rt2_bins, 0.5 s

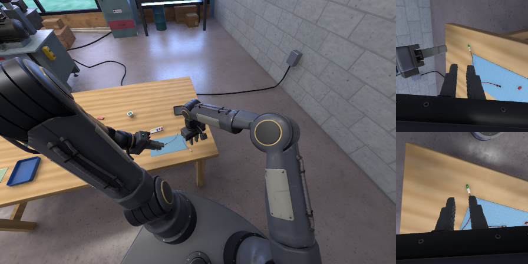R 398 230 907, 0 0 -100, -88 47 0, 20. L 271 337 968, 53 -53 -66, -40 53 -75, 13. Camera 39 34 1534, 54 26 -80, 43 -90 0

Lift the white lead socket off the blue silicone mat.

0 124 147 95 128 127 169 208 126 117 109 98 115 155 224
